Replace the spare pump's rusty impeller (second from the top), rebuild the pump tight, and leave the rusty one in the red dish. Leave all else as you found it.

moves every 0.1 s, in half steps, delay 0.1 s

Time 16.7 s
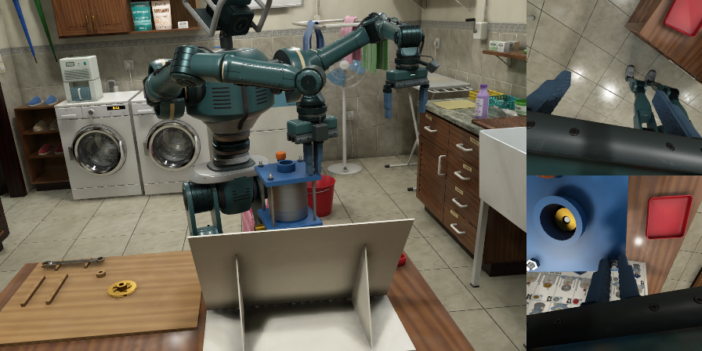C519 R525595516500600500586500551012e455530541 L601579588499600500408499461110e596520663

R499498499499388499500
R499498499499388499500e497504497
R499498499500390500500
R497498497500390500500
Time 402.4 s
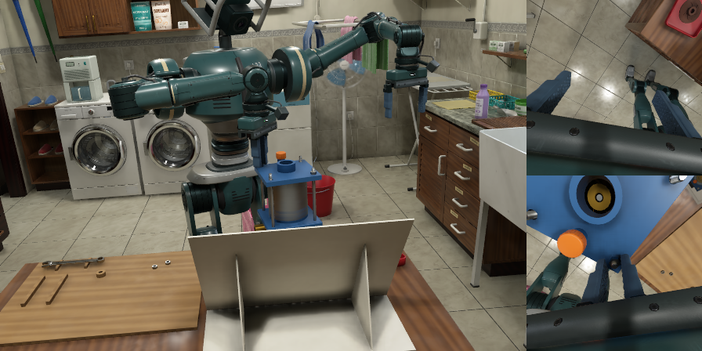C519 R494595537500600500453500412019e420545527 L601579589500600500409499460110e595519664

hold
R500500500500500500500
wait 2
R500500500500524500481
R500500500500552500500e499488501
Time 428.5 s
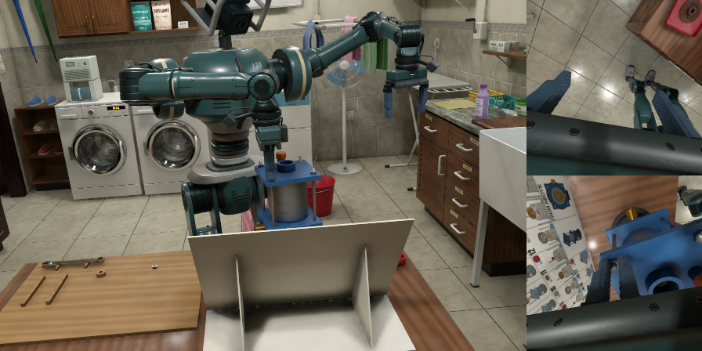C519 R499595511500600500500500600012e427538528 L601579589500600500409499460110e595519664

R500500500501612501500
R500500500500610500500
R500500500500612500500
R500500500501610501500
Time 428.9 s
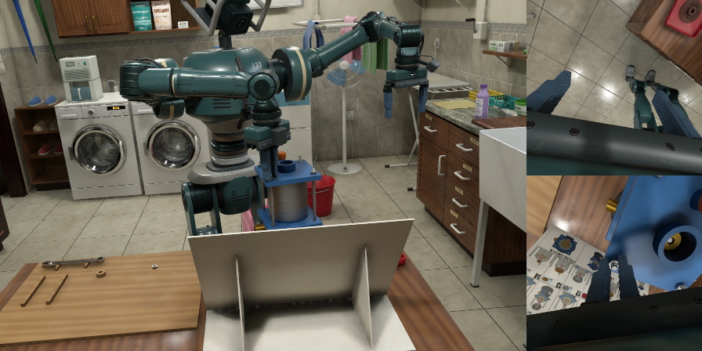C519 R499595511500600500574500567012e427535529 L601579589500600500409500460110e595519664

R500500500501612501500
R500500500501610501500e504484504
R500500500501612501500
R500500500501612501500
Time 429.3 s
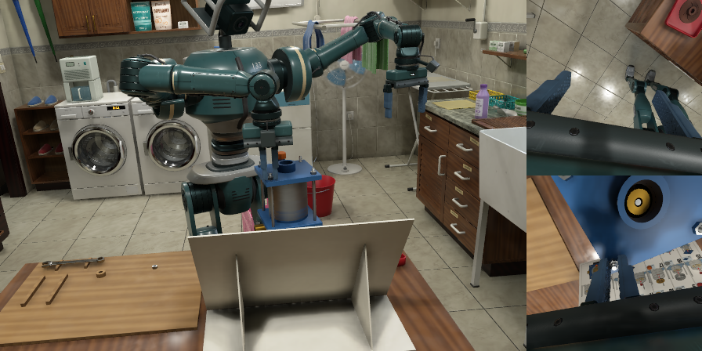C519 R499595511500600500600500490012e427533529 L601579589500600500409500460110e595519664

R500500500501612501500
R500500500501610501500
R500500500501610501500
R500500500501602501500
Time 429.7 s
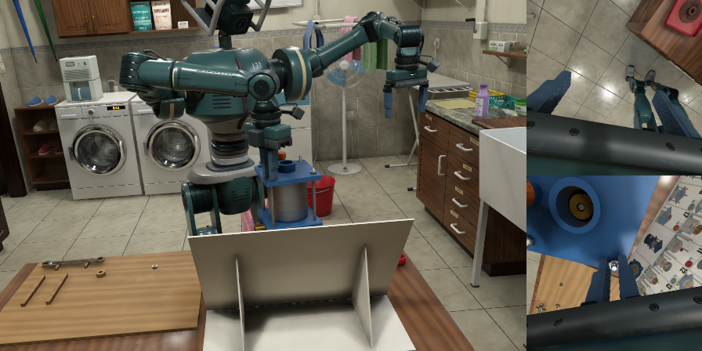C519 R499595510500600500559500419012e428530530 L601579589500600500409499460110e595519664

R500500500501564501500
R500500500501524501500
hold
hold
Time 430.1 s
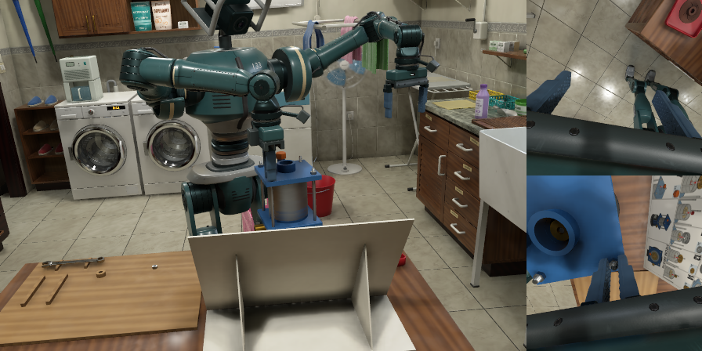C519 R499595510500600500524500403012e428529530 L601579589500600500409500460110e595519664

R500500500500476500510
R500500500500448500507
R500500500500420500500
R500500500499400499500e500506497
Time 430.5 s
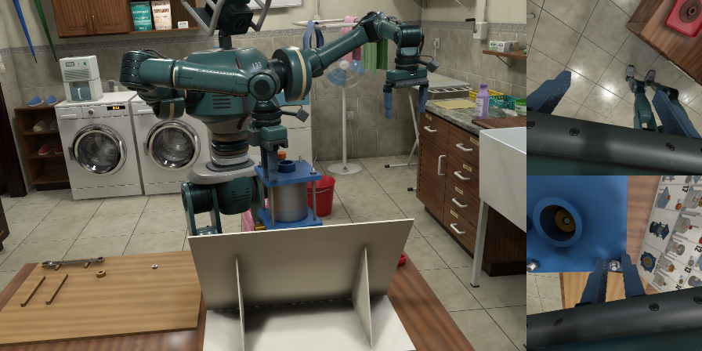C519 R499595510500600500548500412019e428530530 L601579589500600500409499460110e595519664

R500502500499390499500
R500500500500388500500
R500500500500390500500
R500500500499388499500
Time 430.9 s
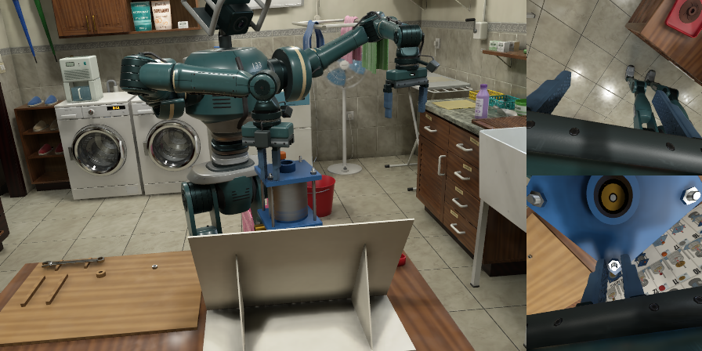C519 R499595511500600500597500474019e428532529 L601579589500600500409500460110e595519664

R500500500499388499500
R500500500500390500500
R500500500500390500500
R500500500499388499500e499504499
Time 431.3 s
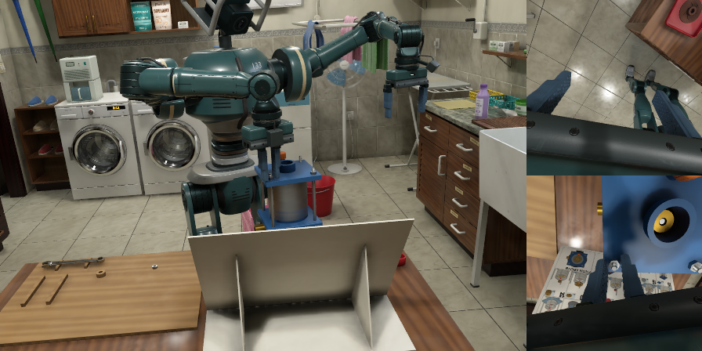C519 R500595511500600500584500555019e427535529 L601579589500600500409499460110e595519664

R499500499499388499500
R500500500500388500500
R500500500500390500500
R500500500500390500500
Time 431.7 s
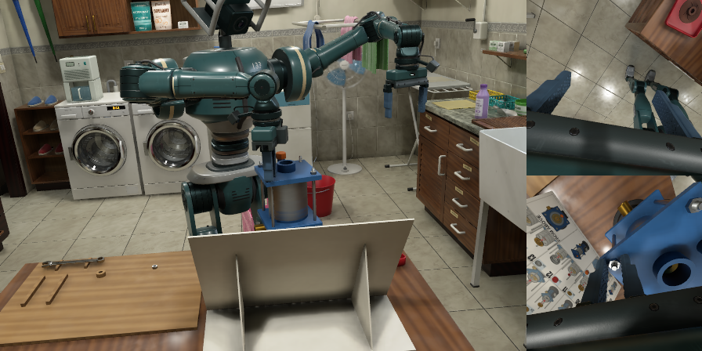C519 R500595511500600500515500599019e427537528 L601579589500600500409499460110e595519664

R500500500500388500500
R500500500500388500500
R500500500499390499500
R500500500499388499500e497502500
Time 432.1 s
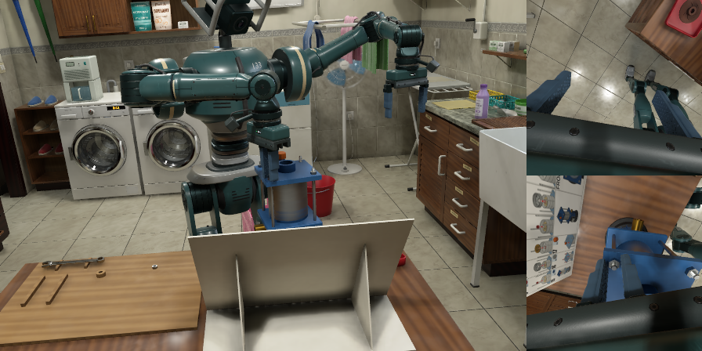C519 R500595511500600500437500578019e427539528 L601579589500600500409499460110e595519664

R500500500500388500500
R500500500500388500500
R500500500500388500500
R500500500500388500500
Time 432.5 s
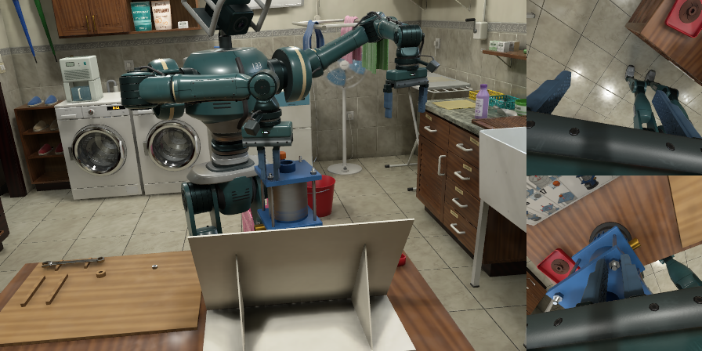C519 R499595511500600500400500505019e427540528 L601579589500600500409499460110e595519664

R500500500500390500500
R500500500500394500500
R500500500500434500500
hold
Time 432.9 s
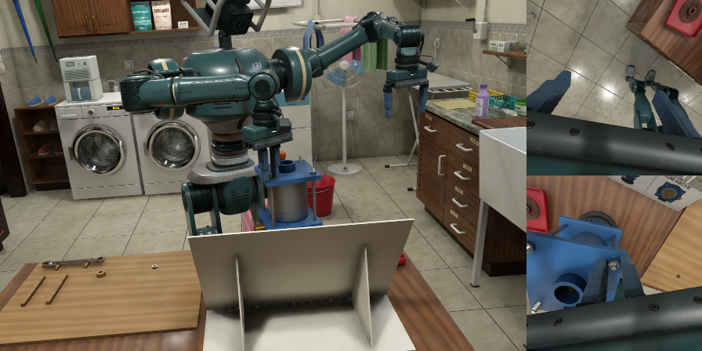C519 R499595511500600500425500434019e427542527 L601579589500600500409499460110e595519664

hold
R500500500500500500500
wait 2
R500500500500526500481e496492501
R500500500500552500500
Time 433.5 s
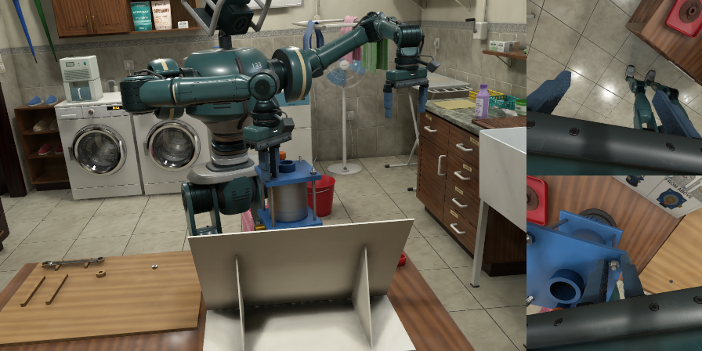C519 R500595511500600500426500433018e427542527 L601579589500600500409500460110e595519664

R500500500500576500500
R500500500500594500500
R500500500500602500500
R500500500500602500500
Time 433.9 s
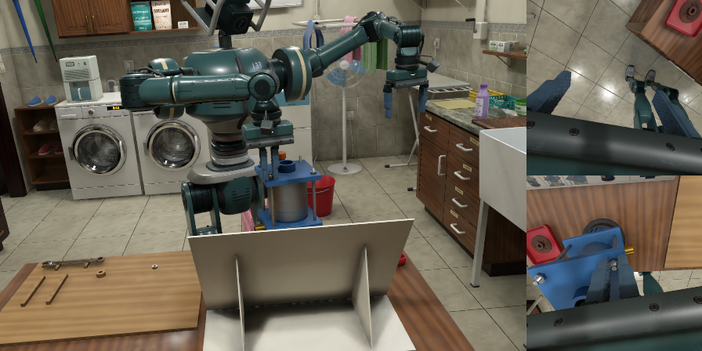C519 R500595511500600500401500488012e427541528 L601579589500600500409500460110e595519664

R500500500501604501500
R500500500501604501500e500486503
R500500500500604500500
R500500500500604500500
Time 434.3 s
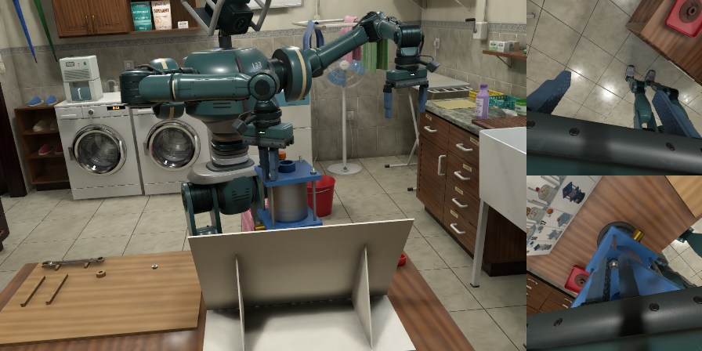C519 R500595511500600500421500561012e427539528 L601579589500600500409499460110e595519664

R500500500500604500500
R500500500501602501500
R500500500501604501500
R500500500500604500500
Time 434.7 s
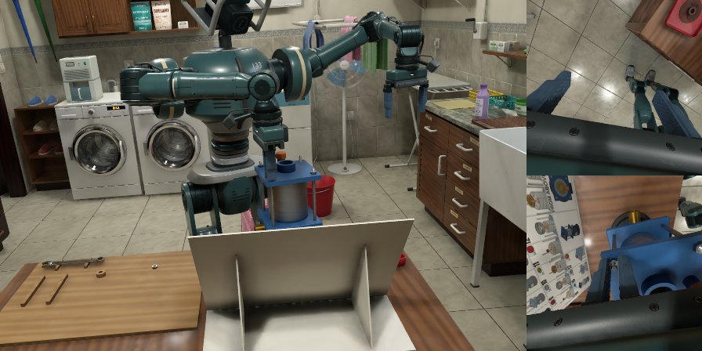C519 R499595511500600500486500599012e427538528 L601579589500600500409499460110e595519664

R500500500500606500500
R500500500501604501500
R500500500501604501500e503486503
R500500500500604500500
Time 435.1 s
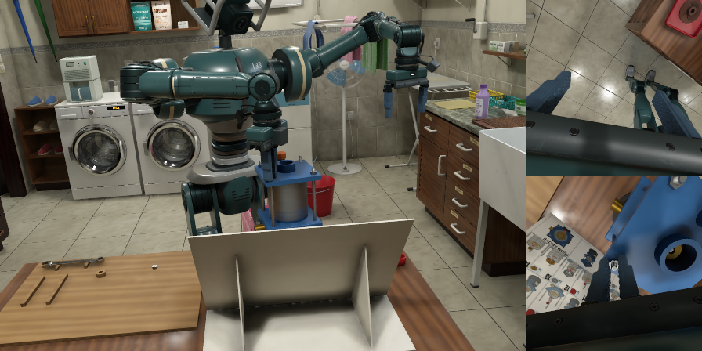C519 R499595511500600500561500579012e427537528 L601579589500600500409500460110e595519664

R500500500500604500500
R500500500501606501500
R500500500501604501500
R500500500500596500500
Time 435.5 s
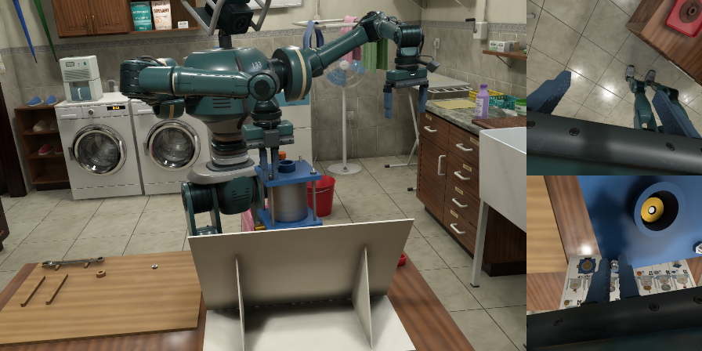C519 R499595511500600500599500514012e427534529 L601579589500600500409500460110e595519664

R500500500500562500500
hold
hold
hold
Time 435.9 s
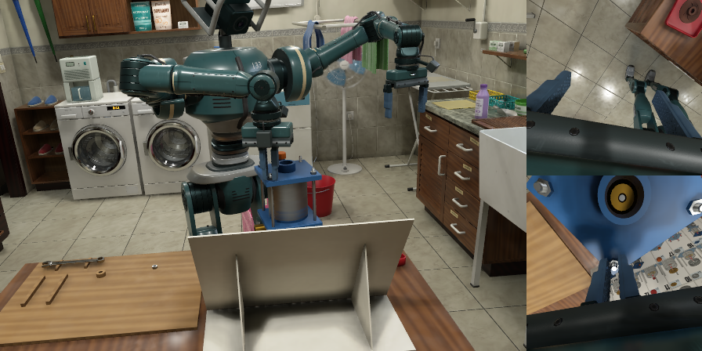C519 R499595511500600500597500477012e427533529 L601579589500600500409499460110e595519664

R500500500500500500512
hold
hold
hold
R500488500500492500500
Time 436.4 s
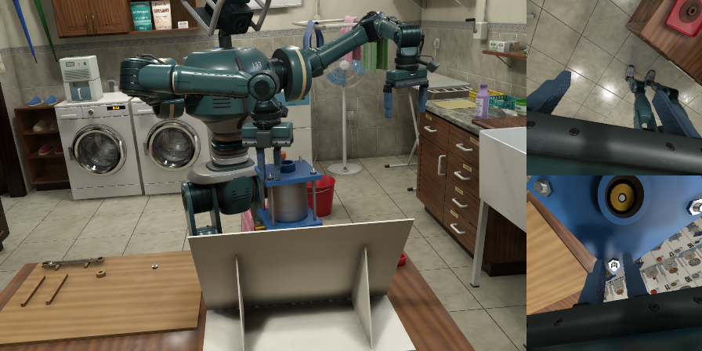C519 R499595511500600500597500477024e427533529 L601579589500600500409499460110e595519664

R500466500500480500500
R489454503500466500500
R469456508500458500500
R443468513500450500500e443482505
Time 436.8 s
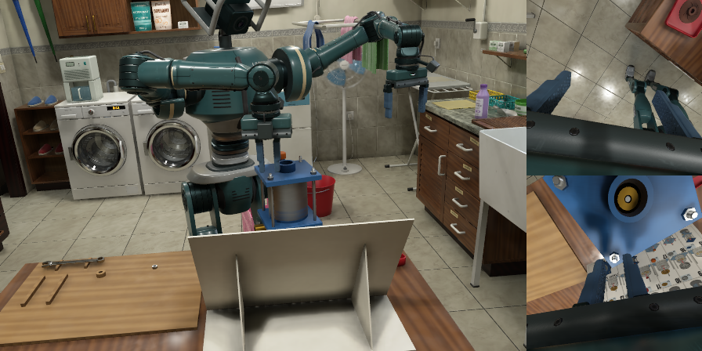C519 R499589511500600500600500491024e426531530 L601579589499600500409499460110e595519664

R420482518500444500500
R405492522500440500500
R399496525500436500500
R399508525499434501500
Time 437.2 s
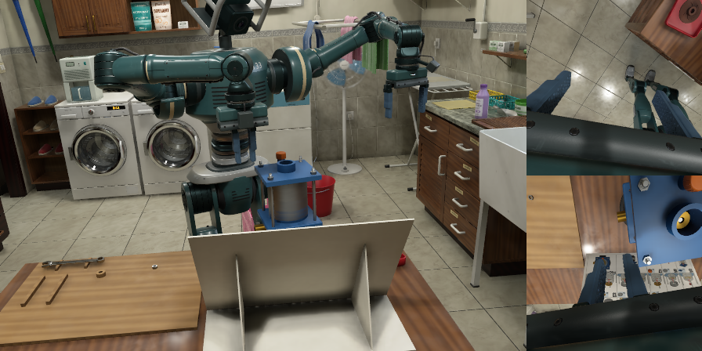C519 R483585515500600500595500532024e410529531 L601579589499600500409499460110e595519664

R402522525499432501500
R410540522501430501500
R419558520501430501500
R428572517500432503500e433536528
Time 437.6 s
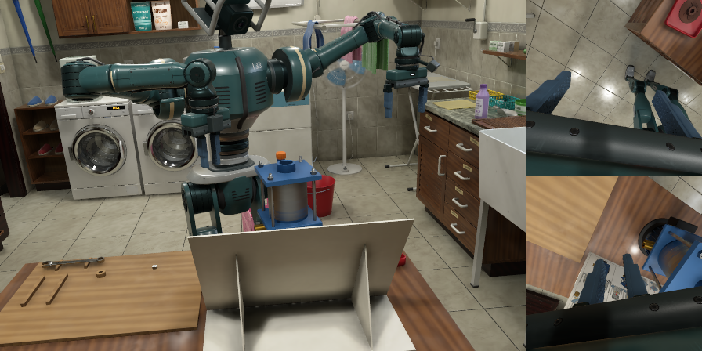C519 R462589520501600500567500574024e389535536 L601579589499600500409499460110e595519664

R436580514499436501500e444536529
R442584514500438500500e449536530
R442586514501436501500
R442584514501438501500
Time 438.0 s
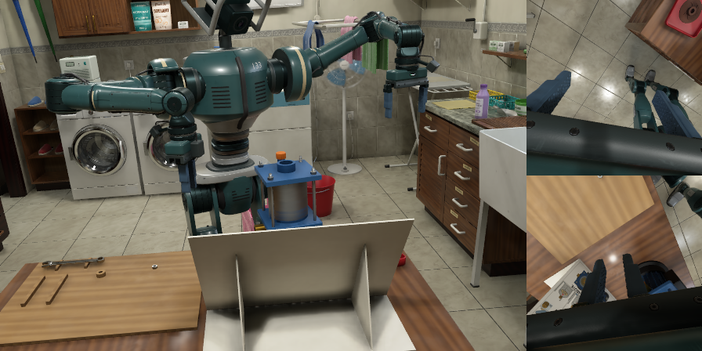C519 R448606524500600500524500597024e375543542 L601579589499600500409499460110e595519664

R442584514500438500500
R443582513500438500500
R440586513500436500500
R442584514500438500500
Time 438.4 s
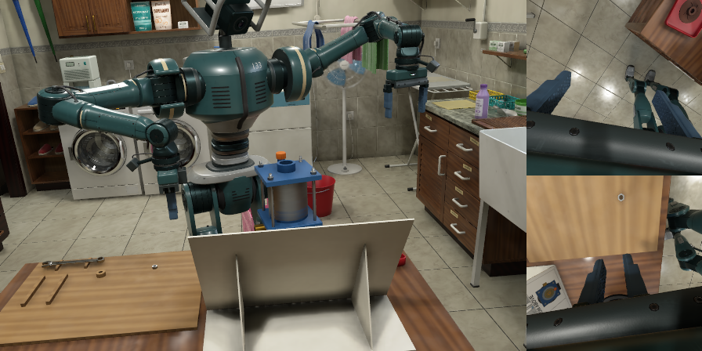C519 R435625527500600500477500597024e366550550 L601579589499600500409499460110e595519664

R442584514500438500500
R446582513499438501500
R452576510499442501500
R463568508500454500500
